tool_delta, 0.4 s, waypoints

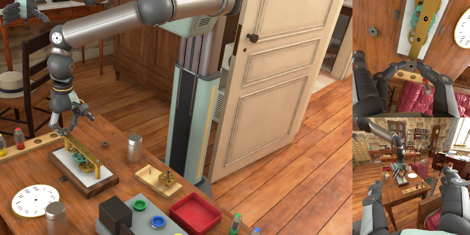R -536 434 1333, 35 7 -93, -93 -8 -35, 126, tips 0 -75 145, 23 74 147, 0 74 147, -23 74 147. L -299 673 959, 0 100 1, -55 1 -83, 21, tips 0 20 144, 23 -97 134, 0 -18 146, -23 -97 134. Base. Camera 791, 5 52 85, 99 -10 0

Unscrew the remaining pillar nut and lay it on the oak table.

R500500500 L500501499500499403485t500483494i500508506m500525489r500507506 B500500500
